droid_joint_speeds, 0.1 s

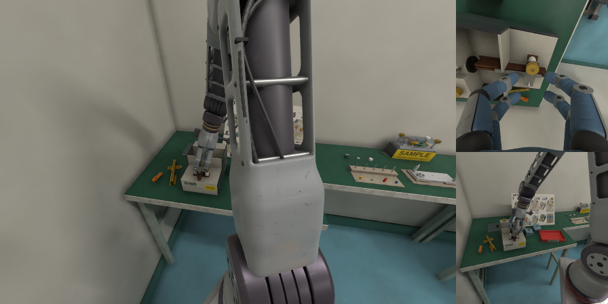R joints 38 20 123 28 37 168, 687 -219 949, 22 20 -96, -66 75 1, 40, tips 19 -29 146, 18 28 146, -18 28 146, -18 -28 146. Torso joints 403. Base. Head -50 37. Camera 270 123 1388, 51 -62 -60, -77 -64 0

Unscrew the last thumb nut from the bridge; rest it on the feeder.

[-0.01, -0.03, 0.04, 0.02, -0.03, 0.06, 0.68, 0.000, 0.000, 0.000, 0.000, 0.000, 0.000, 0.000, 0.000, 0.000, 0.000, 0.000, 0.000, 0.000, 0.000, 0.000, 0.00, 0.00, 0.00]
